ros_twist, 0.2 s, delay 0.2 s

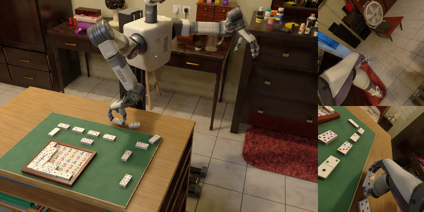R 199 -472 859, -2 0 -100, -98 -21 2, 56, tips 15 12 124, 24 82 126, 7 82 125, -10 40 59, -21 39 54. L 569 215 1110, 0 0 -100, -100 0 0, 96, tips 15 12 123, 21 -106 124, 4 -106 125, -13 -107 122, -28 -104 102. Base. Camera 1151 -1399 1814, -50 67 -55, 80 60 2

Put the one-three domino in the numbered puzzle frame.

right_twist: {linear: {x: -0.002, y: -0.018, z: 0.041}, angular: {x: 0.00, y: 0.00, z: 0.09}}
right_gripper: {position: 0.041}
right_thumb: {thumb_x: 0.000, thumb_y: 0.000, thumb_z: 0.000}
right_index: {index_x: 0.000, index_y: 0.000, index_z: 0.000}
right_middle: {middle_x: 0.000, middle_y: 0.000, middle_z: 0.000}
right_ring: {ring_x: -0.002, ring_y: 0.004, ring_z: -0.005}
right_little: {little_x: 0.000, little_y: 0.000, little_z: 0.000}
left_twist: {linear: {x: 0.000, y: 0.000, z: 0.000}, angular: {x: 0.00, y: 0.00, z: 0.00}}
left_gripper: {position: 0.096}
left_thumb: {thumb_x: 0.000, thumb_y: 0.000, thumb_z: 0.000}
left_index: {index_x: 0.000, index_y: 0.000, index_z: 0.000}
left_middle: {middle_x: 0.000, middle_y: 0.000, middle_z: 0.000}
left_ring: {ring_x: 0.000, ring_y: 0.000, ring_z: 0.000}
left_little: {little_x: 0.000, little_y: 0.000, little_z: 0.000}
cmd_vel: {linear: {x: 0.000, y: 0.000}, angular: {z: 0.00}}
